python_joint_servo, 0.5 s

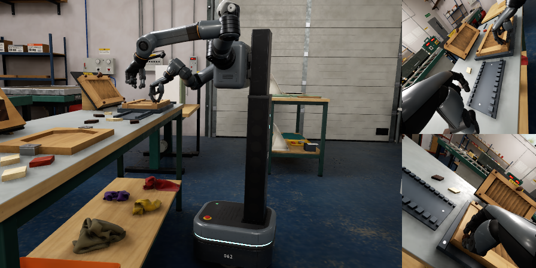R joints 58 17 -71 114 22 -97 85, 448 150 923, 3 5 -100, 98 19 4, 6, tips 16 34 123, 25 59 125, 6 54 124, -14 43 57. L joints 91 136 -100 123 123 -50 -36, 400 478 995, 0 0 -100, -87 50 0, 26, tips 17 -17 108, 27 -75 109, 6 -43 74, -13 -41 66. Torso joints 619. Base. Camera -316 1897 1051, 27 -95 -17, -96 -28 2
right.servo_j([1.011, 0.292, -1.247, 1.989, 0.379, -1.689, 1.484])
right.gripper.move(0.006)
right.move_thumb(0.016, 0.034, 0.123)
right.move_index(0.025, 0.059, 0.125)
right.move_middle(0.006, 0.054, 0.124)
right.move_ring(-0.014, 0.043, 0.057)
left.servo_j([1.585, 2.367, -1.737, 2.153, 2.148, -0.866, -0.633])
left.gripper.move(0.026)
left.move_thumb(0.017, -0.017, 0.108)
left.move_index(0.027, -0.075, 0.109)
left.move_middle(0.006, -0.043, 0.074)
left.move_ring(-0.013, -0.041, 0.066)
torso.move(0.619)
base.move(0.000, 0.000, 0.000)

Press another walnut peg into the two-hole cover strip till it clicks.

right.servo_j([1.003, 0.293, -1.257, 1.984, 0.371, -1.679, 1.487])
right.gripper.move(0.000)
right.move_thumb(0.020, 0.063, 0.111)
right.move_index(0.024, 0.041, 0.118)
right.move_middle(0.006, 0.043, 0.118)
right.move_ring(-0.014, 0.042, 0.058)
left.servo_j([1.585, 2.364, -1.737, 2.151, 2.148, -0.866, -0.632])
